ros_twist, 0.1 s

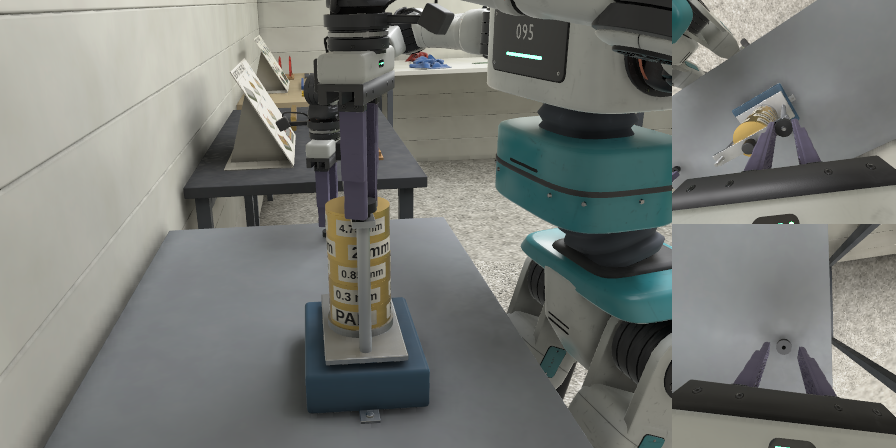R 362 -377 50, 0 0 -100, -44 -90 0, 52. L 440 186 258, 0 1 -100, 52 85 1, 30. Base. Camera 611 837 473, -20 -92 -34, -97 23 -4

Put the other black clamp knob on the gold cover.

right_twist: {linear: {x: 0.000, y: 0.000, z: 0.000}, angular: {x: 0.00, y: 0.00, z: 0.00}}
right_gripper: {position: 0.052}
left_twist: {linear: {x: 0.000, y: 0.000, z: 0.000}, angular: {x: 0.00, y: -0.01, z: -2.01}}
left_gripper: {position: 0.000}
cmd_vel: {linear: {x: 0.000, y: 0.000}, angular: {z: 0.00}}
